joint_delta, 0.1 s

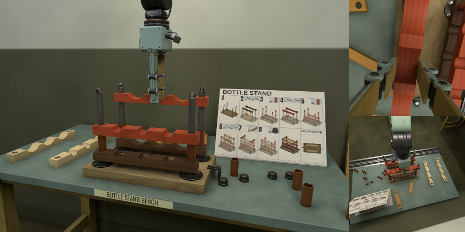R joints 7 44 99 0 38 83, 825 -102 262, -1 0 -100, -100 0 1, 40. Torso joints 238. Base. Camera -90 -447 412, 93 28 -23, 29 -96 0

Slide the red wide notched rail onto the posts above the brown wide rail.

R500526511499458501489 B500500500
